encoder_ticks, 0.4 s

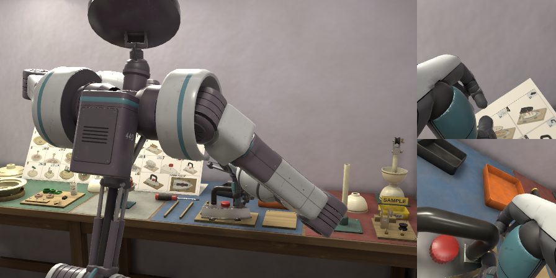R joints 53 41 -53 118 16 -92 71, 639 -157 60, -1 -2 -100, 96 -28 0, 0, tips 23 44 133, 27 72 136, 9 54 88. L joints 117 54 -101 106 38 -56 74, 849 247 343, 37 2 -93, -93 -4 -37, 5, tips 25 -40 134, 26 -77 136, 9 -54 92. Torso joints 506. Base. Camera -988 -625 677, 92 35 -20, 36 -93 0
2650,2513,1448,3396,2234,999,2851,0,23,44,133,27,72,136,9,54,88,3378,2664,902,3253,2475,1407,2892,5,25,-40,134,26,-77,136,9,-54,92,506,0,0,2048

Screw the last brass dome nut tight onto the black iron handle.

2708,2634,1403,3356,2535,1361,2372,0,24,48,134,26,73,135,9,54,93,3376,2664,902,3252,2474,1408,2893,5,25,-39,134,26,-77,136,9,-54,92,507,0,0,2048
